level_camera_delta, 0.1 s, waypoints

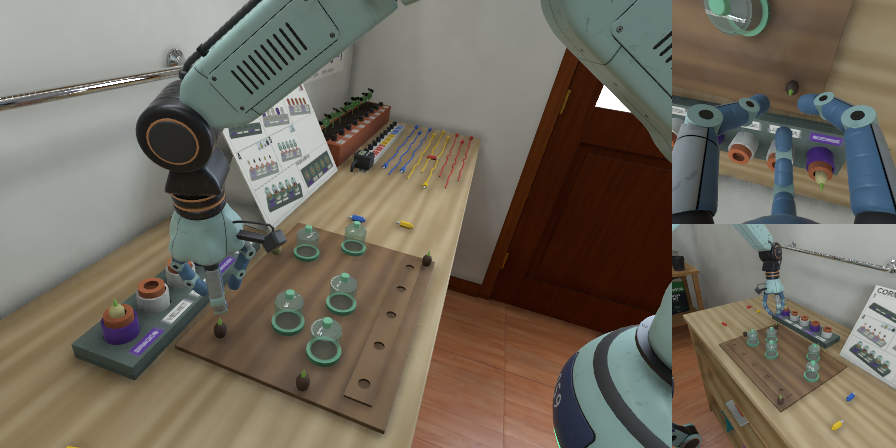R -124 384 455, 7 98 16, -67 17 -72, 31, tips 0 -24 147, 20 12 147, -21 12 146. Base. Camera 481, 5 49 87, 99 -11 0

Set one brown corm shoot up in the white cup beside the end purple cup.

R501500502482510508501t500500500i501500500m499500500 B500500500
